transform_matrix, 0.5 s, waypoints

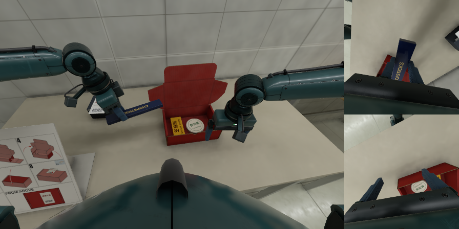R 372 -182 153, 0 1 -100, 1 100 1, 104. L 433 177 213, 8 -19 -98, 90 44 -1, 35. Base. Head 0 48. Camera 108 1 568, 67 0 -74, 0 -100 0
right matrix: -1.000 0.007 0.004 0.372 0.007 1.000 0.009 -0.182 -0.004 0.009 -1.000 0.153; gripper: 0.104
left matrix: -0.435 0.897 0.081 0.433 0.876 0.442 -0.191 0.177 -0.207 -0.012 -0.978 0.213; gripper: 0.035
base: 0.000 0.000 0.000
head: 0.000 0.838

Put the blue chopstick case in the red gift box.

right matrix: -1.000 0.007 0.004 0.373 0.007 1.000 0.010 -0.183 -0.004 0.010 -1.000 0.153
left matrix: -0.435 0.897 0.081 0.434 0.876 0.442 -0.191 0.176 -0.207 -0.012 -0.978 0.213; gripper: 0.032
base: 0.016 -0.082 0.077
